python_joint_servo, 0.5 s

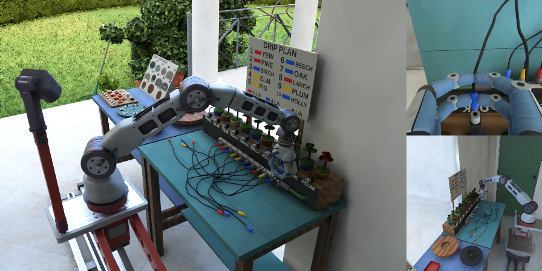R joints 117 52 64 0 65 -114, -44 -637 126, 0 0 -100, 100 -5 0, 0, tips 19 -6 132, 18 7 132, -18 10 130, -18 -11 130. Torso joints 408. Base. Camera -831 299 915, 73 -50 -46, -56 -83 0
arm.servo_j([2.043, 0.900, 1.109, -0.004, 1.130, -1.990])
arm.gripper.move(0.000)
arm.move_thumb(0.019, -0.006, 0.132)
arm.move_index(0.018, 0.007, 0.132)
arm.move_middle(-0.018, 0.010, 0.130)
arm.move_ring(-0.018, -0.011, 0.130)
torso.move(0.408)
base.move(0.000, 0.000, 0.000)

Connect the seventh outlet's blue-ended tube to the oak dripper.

arm.servo_j([2.038, 0.917, 1.076, -0.003, 1.144, -1.984])
arm.move_thumb(0.019, 0.010, 0.119)
arm.move_index(0.018, -0.018, 0.112)
arm.move_middle(-0.018, -0.012, 0.114)
arm.move_ring(-0.018, 0.011, 0.114)
